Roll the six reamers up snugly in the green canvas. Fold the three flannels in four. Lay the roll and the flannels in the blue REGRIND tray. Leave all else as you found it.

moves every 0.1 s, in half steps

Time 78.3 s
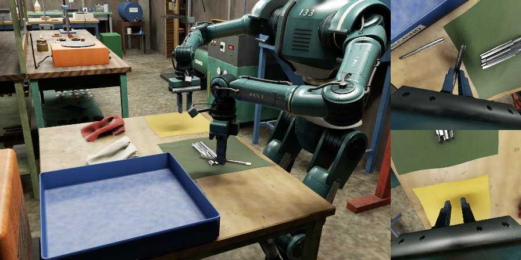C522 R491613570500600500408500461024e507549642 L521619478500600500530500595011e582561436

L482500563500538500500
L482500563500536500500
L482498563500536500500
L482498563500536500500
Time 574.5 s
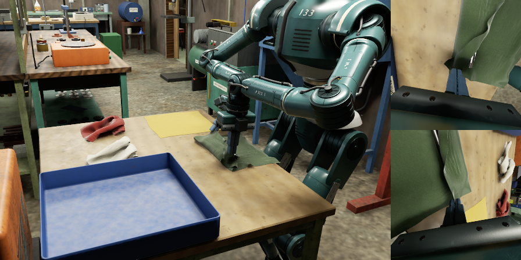C522 R517626554441577475430436469002e518577635 L531623498492600497592509539001e578564439

L507494501496500509500
L504496500498500505500
L502498499499500503500
hold
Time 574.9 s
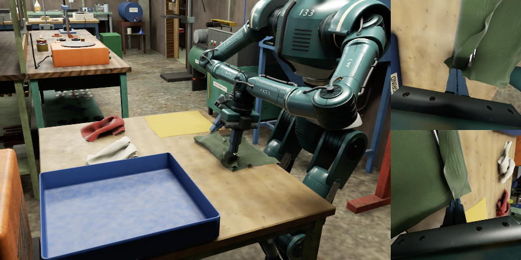C522 R517626554441577475430436469002e518577635 L532622498487599495591514539001e579564439

hold
L500500500500498500529
L500500500503496501500
L498498496507492501500
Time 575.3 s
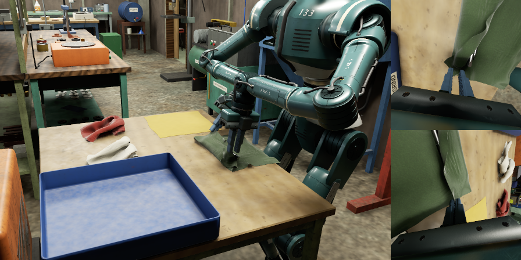C522 R517626554441577475430436469002e518577635 L532622498487599496590514541019e579564439

L499498494511486499500
L499498489515480499500
L498498487518476500500
L496498488520474499500
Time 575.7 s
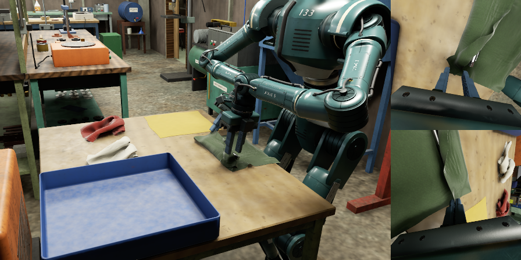C522 R517626554441577475430436469002e518577635 L531621496487599505583508555030e584565436

L497498490520474499500
L496496488520474499500
L498496487520474499500e531494482
L498496487520474499500
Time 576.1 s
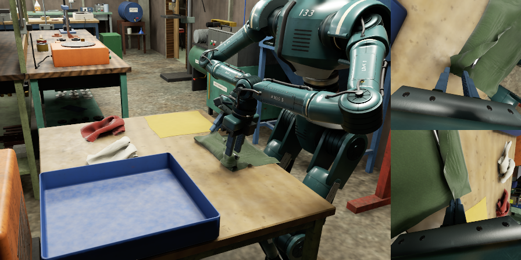C522 R517626554441577475430436469002e518577635 L531621494486598515572500569030e591564433

L496496488518474500500
L498498487518474500500
L499498489520474499500
L497500490521476496500
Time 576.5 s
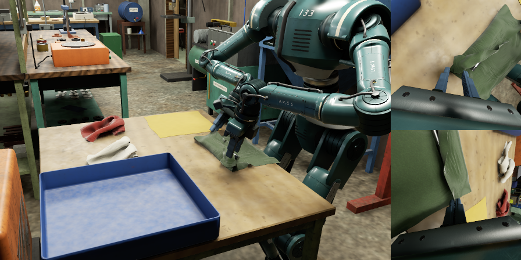C522 R517626554441577475430436469002e518577635 L531620491482595525557489581030e598564430

L496502493520476495500
L497504495521478492500
L497506495521478492500
L498508496521478489500
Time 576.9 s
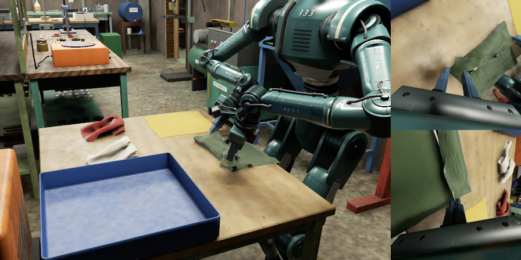C522 R517626554441577475430436469002e518577635 L530621490481591538540472587030e602565429

L496508497521478489500
L496508497521478489500
L498506496520478490500
L498506496520478490500
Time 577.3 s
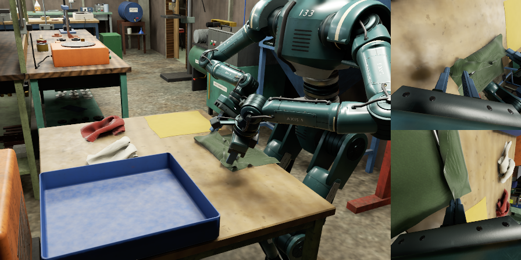C522 R517626554441577475430436469002e518577635 L529622489481586547525458587030e605566429

L496508497521478489500
L496508497521478489500
L496506497521478489500
L498508496521478489500
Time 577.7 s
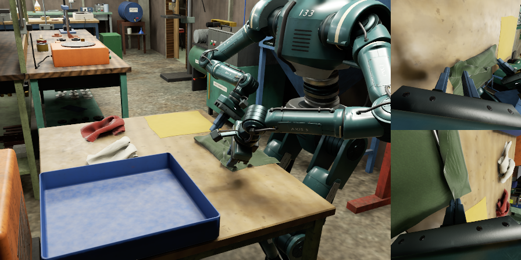C522 R517626554441577475430436469002e518577635 L528623489479579557507443582030e608568430

L497508495521478489500
L498508496521478489500
L496506497520478490500
L496506497520478490500
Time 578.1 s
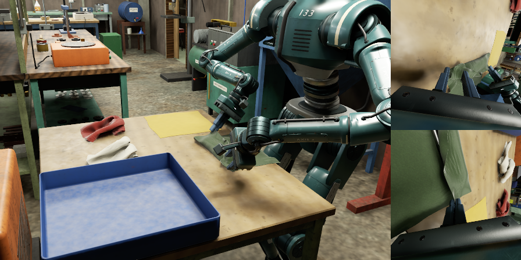C522 R517626554441577475430436469002e518577635 L528625488474571566487430570030e611569430

L496508497520480490500e510502502
L497508499516484492500
L496508504513488494500
L496508509507492496500
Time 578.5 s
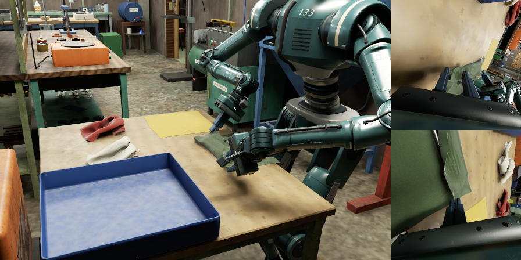C522 R517626554441577475430436469002e518577635 L527627488470564570476424560030e612570431

L495508512504496498500
L496510511
L496508511
hold
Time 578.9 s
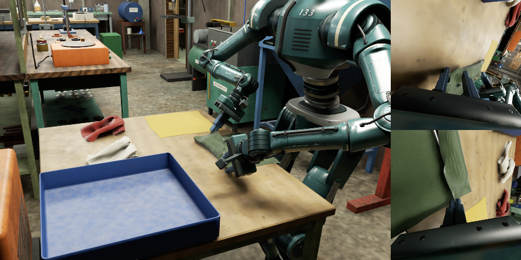C522 R517626554441577475430436469002e518577635 L526628490470564571475423559030e611572432

L499502503
hold
hold
L498500501498504501500
L497498499494508501500
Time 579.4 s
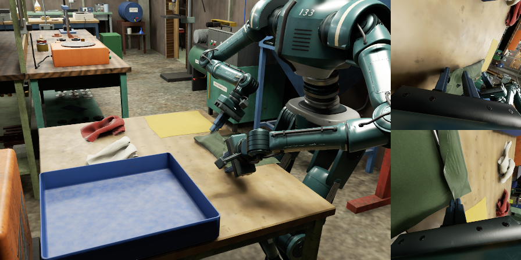C522 R517626554441577475430436469002e518577635 L526628490471565571476424560030e611572432

L496496497490516503500
L494494496488522504500
L494494496486526503500
L494494496484528504500
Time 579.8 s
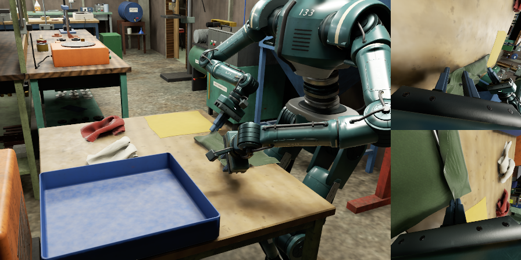C522 R517626554441577475430436469002e518577635 L525628490480570569486428568030e606572433

L494496496487530504500
L496498500492532502500
L495500503493532499500
L496500504495532498500
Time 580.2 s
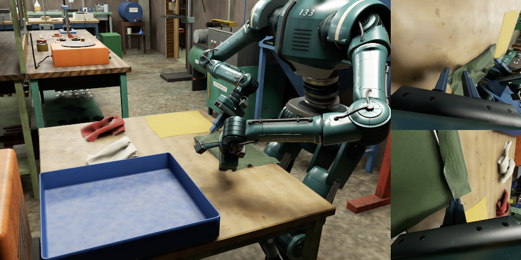C522 R517626554441577475430436469002e518577635 L523627490496575566506434575030e597571434

L496500504496532500500
L498502505496532500500
L498502505496532500500
L496500506497532499500
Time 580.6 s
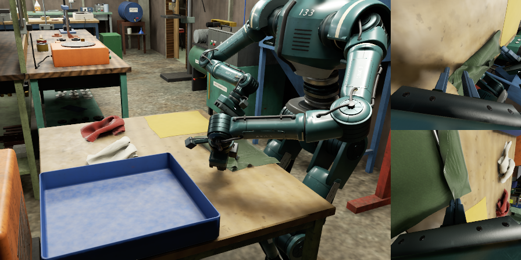C522 R517626554441577475430436469002e518577635 L523627490510576564522436574030e589571438

L496500504497532499500
L496502504495532498500
L497502504495532498500
L497502504496532500500
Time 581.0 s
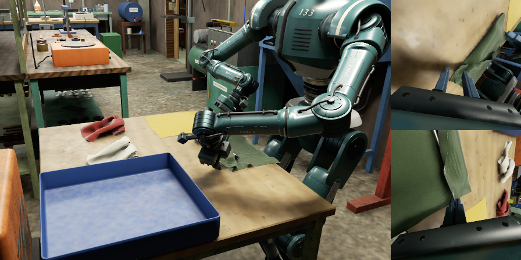C522 R517626554441577475430436469002e518577635 L522628491527578556540438567030e579571443

L497502504496532500500
L496500506496532500500
L496500506496532500500
L496502504496532500500
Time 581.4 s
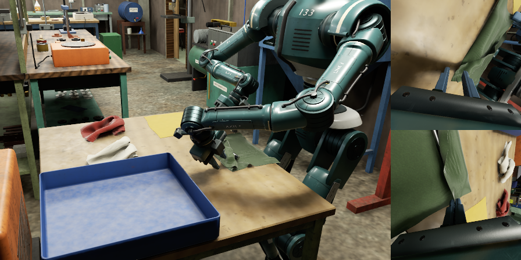C522 R517626554441577475430436469002e518577635 L521628492538579548553439559030e571569448

L496502504496532500500
L496502506496532500500
L498502505497532499500
L498502505496530497500
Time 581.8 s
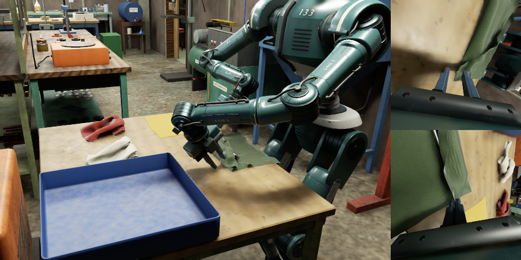C522 R517626554441577475430436469002e518577635 L521628493549580534567440544030e564568454

L502504508498524496500e476490523
L503504510499520498500
L504504509501518497500
L507504510501516497500
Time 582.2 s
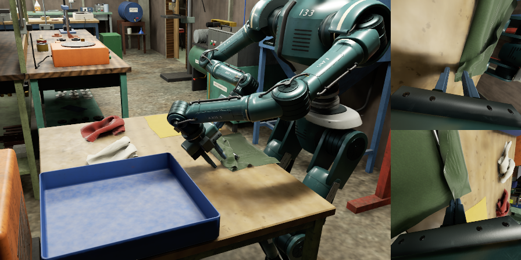C522 R517626554441577475430436469002e518577635 L521629495555579527571439535030e560566459

L508504507500510500500
L510502506500504500500
L512500505
L514500506
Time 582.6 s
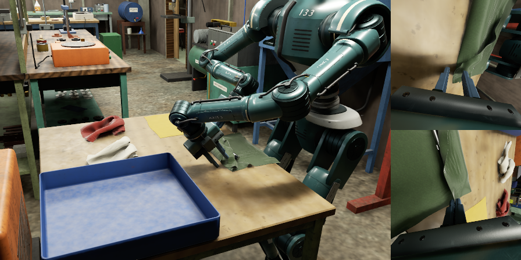C522 R517626554441577475430436469002e518577635 L523629497556579524573439532030e560567459

L513500504
L511500504
L506500504
L504500503
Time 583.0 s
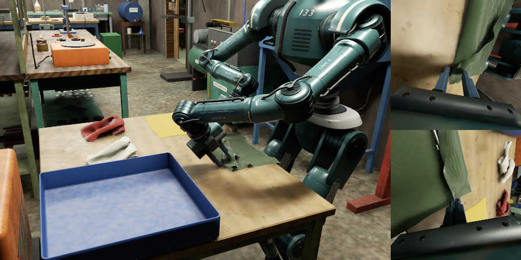C522 R517626554441577475430436469002e518577635 L525630498556579524572439532030e561568458

L503500501
hold
hold
hold
L500498500500500500470
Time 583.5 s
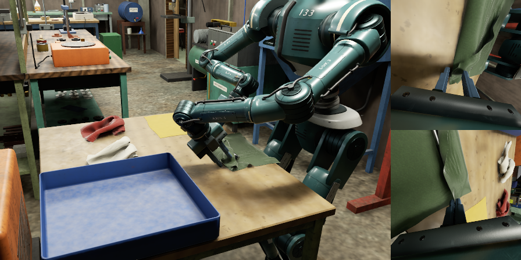C522 R517626554441577475430436469002e518577635 L526630498556579524572439532030e562568457

L497498499499500503500
L496494496498502505500
L493490495497502508500
L492488493495500512500
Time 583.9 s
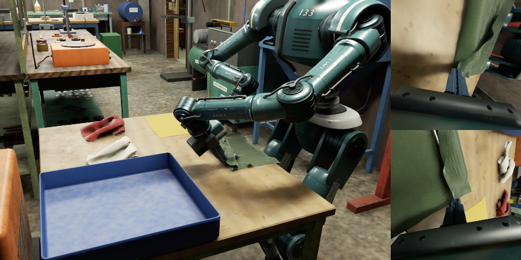C522 R517626554441577475430436469002e518577635 L525628497553582522575443532002e562567456

L492488493495500516500
L496488493492500520500
L500492496490500525500
L502496495489500528500
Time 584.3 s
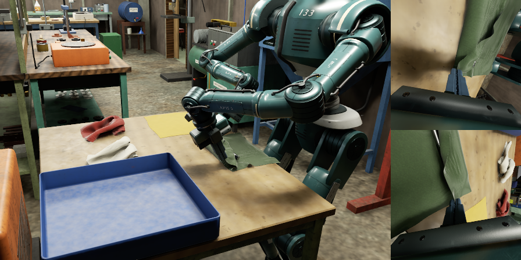C522 R517626554441577475430436469002e518577635 L524626496539591516584458535002e566565451

L502500495489500528500
L503500496488500529500
L505498497488500529500e523488470
L505498497488500530500
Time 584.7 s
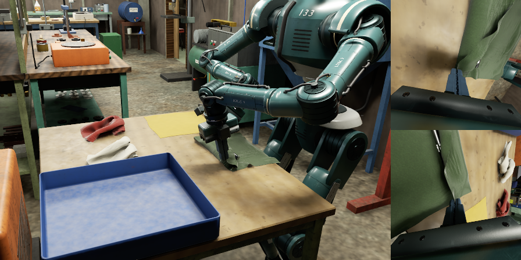C522 R517626554441577475430436469002e518577635 L525626495519598508590480538002e571564444

L503498496490500530500
L503500496490500525500
L504500498492500520500
L502500499496500513500
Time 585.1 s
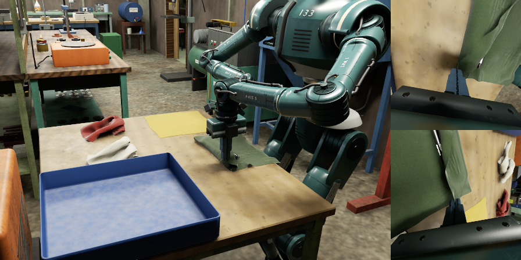C522 R517626554441577475430436469002e518577635 L526626495502600501592498539002e575563440

L502500499496500506500
hold
L500500500
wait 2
L500498500501500502500
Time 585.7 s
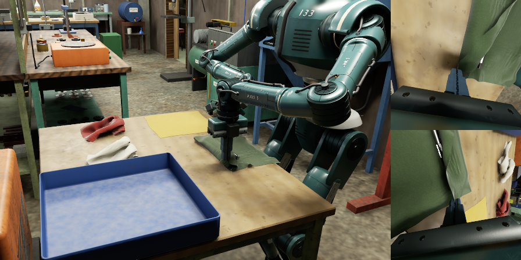C522 R517626554441577475430436469002e518577635 L526626494500600500592500539002e576563440

L500496500499500503500
L503492501496498506500
L507486501496498511500
L509482500496500513500
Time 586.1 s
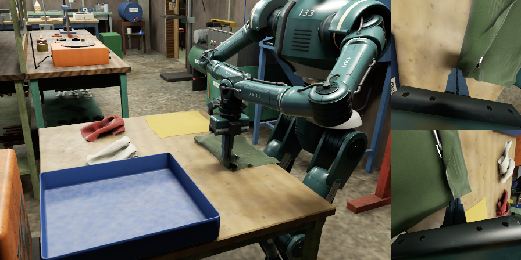C522 R517626554441577475430436469002e518577635 L527624494496600498592505539002e577562439

L512480501493500517500
L514480502491500518500
L520484504492500520500
L521490503492500520500
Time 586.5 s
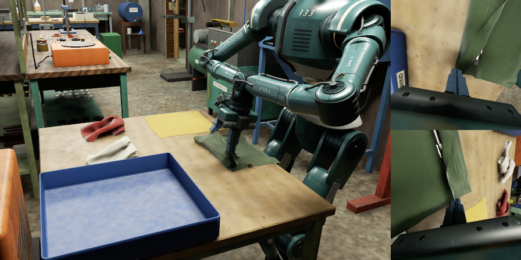C522 R517626554441577475430436469002e518577635 L530620495483598493590519539002e580562437

L523494502492500520500
L524494504492498520500
L524496504491498522500
L525500505491500522500
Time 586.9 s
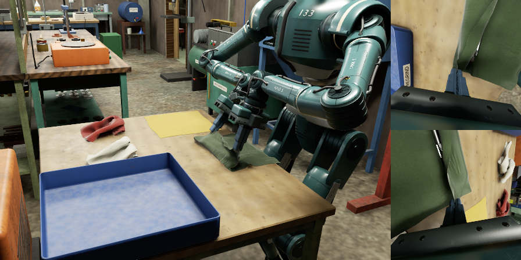C522 R517626554441577475430436469002e518577635 L534619496470595487587532538002e583563436

L525506505492500520500
L523510506492500520500
L521510505490500521500
L521512505492500520500
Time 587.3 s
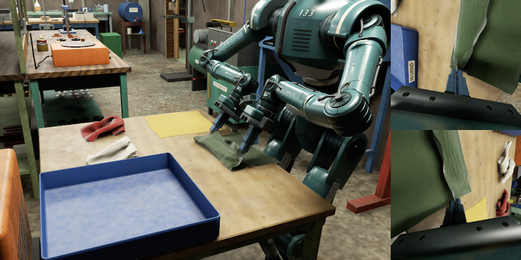C522 R517626554441577475430436469002e518577635 L540620497455587480580550534002e586568437

L521514505493500517500
L518514504494500514500
L513514504496500511500
L509514504497500508500
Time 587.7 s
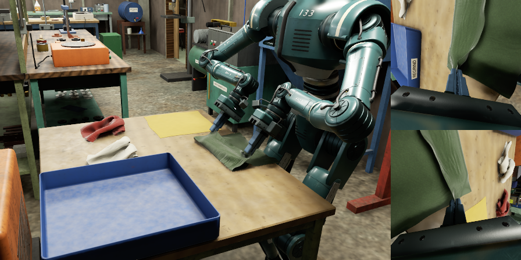C522 R517626554441577475430436469002e518577635 L544623498446581477574559532002e589572438

L508512503498500505500
L504508500
L502506499498500501500
hold
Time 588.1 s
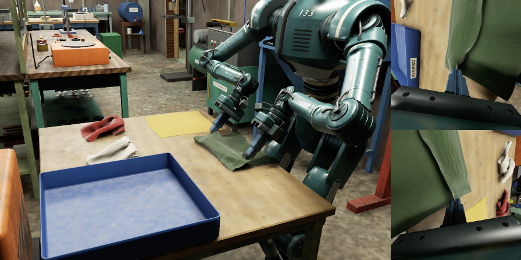C522 R517626554441577475430436469002e518577635 L545625498444579476572561531002e589574439

hold
hold
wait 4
L500502500
R503504501499500498500 L503504501
